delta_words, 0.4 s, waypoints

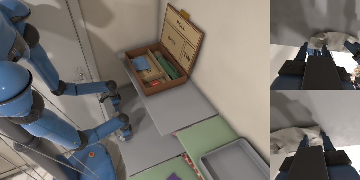R -129 1182 607, -1 100 3, 36 4 -93, 48. L -200 1101 796, 1 100 -4, 35 -4 -93, 50. Base. Camera 1196, -4 75 65, 100 5 0

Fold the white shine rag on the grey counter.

R left 3 down 2 away 8 tipaway 1 close 16 L down 1 near 1 tipaway 0 B500500500
